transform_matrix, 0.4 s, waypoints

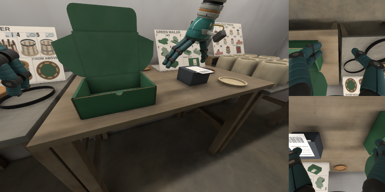R 532 -288 903, 26 5 -96, -15 99 1, 126, tips 0 -93 133, 12 93 134, -12 94 134. L 401 203 921, 14 0 -99, 0 100 0, 75, tips 0 47 146, 12 -46 147, -12 -46 147. Base. Head -15 31. Camera 190 -23 993, 83 -22 -52, -26 -97 0
right matrix: -0.954 -0.151 0.260 0.532 -0.142 0.989 0.050 -0.288 -0.264 0.011 -0.964 0.903; gripper: 0.126; thumb: 0.000 -0.093 0.133; index: 0.012 0.093 0.134; middle: -0.012 0.094 0.134
left matrix: -0.990 0.000 0.139 0.401 -0.001 1.000 -0.002 0.203 -0.139 -0.002 -0.990 0.921; gripper: 0.075; thumb: 0.000 0.047 0.146; index: 0.012 -0.046 0.147; middle: -0.012 -0.046 0.147
base: 0.000 0.000 0.000
head: -0.263 0.542

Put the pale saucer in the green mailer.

right matrix: -0.970 -0.122 0.210 0.524 -0.115 0.992 0.045 -0.437 -0.214 0.019 -0.977 0.896; thumb: 0.000 -0.089 0.137; index: 0.012 0.088 0.138; middle: -0.012 0.088 0.137
left matrix: -0.990 0.000 0.138 0.401 -0.001 1.000 -0.002 0.202 -0.138 -0.002 -0.990 0.922
head: -0.261 0.542
